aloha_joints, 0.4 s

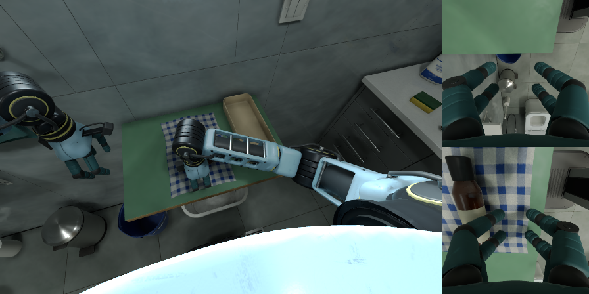R joints 35 16 -63 107 -140 107 70, 356 -13 893, 0 -1 -100, -100 0 0, 28, tips 19 -22 131, 19 22 131, -19 22 131, -19 -22 131. L joints 98 62 -103 119 -90 83 -124, 416 230 1022, 0 0 -100, -100 0 0, 52, tips 19 34 131, 19 -34 131, -19 -34 131, -19 34 131. Torso joints 775. Base. Camera 119 -17 1460, 50 -14 -86, -27 -96 0
[1.717, 1.083, -1.797, 2.077, -1.565, 1.450, -2.158, 0.46, 0.019, 0.034, 0.131, 0.019, -0.034, 0.131, -0.019, -0.034, 0.131, -0.019, 0.034, 0.131, 0.612, 0.275, -1.103, 1.861, -2.448, 1.864, 1.218, 0.25, 0.019, -0.022, 0.131, 0.019, 0.022, 0.131, -0.019, 0.022, 0.131, -0.019, -0.022, 0.131, 0.775, 0.000, 0.000, 0.000]

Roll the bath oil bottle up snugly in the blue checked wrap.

[1.717, 1.083, -1.797, 2.077, -1.564, 1.450, -2.158, 0.46, 0.019, 0.034, 0.131, 0.019, -0.034, 0.131, -0.019, -0.034, 0.131, -0.019, 0.034, 0.131, 0.673, 0.314, -1.222, 1.807, -2.396, 1.737, 1.264, 0.25, 0.019, -0.022, 0.130, 0.019, 0.022, 0.131, -0.019, 0.022, 0.131, -0.019, -0.022, 0.131, 0.775, 0.000, 0.000, 0.000]
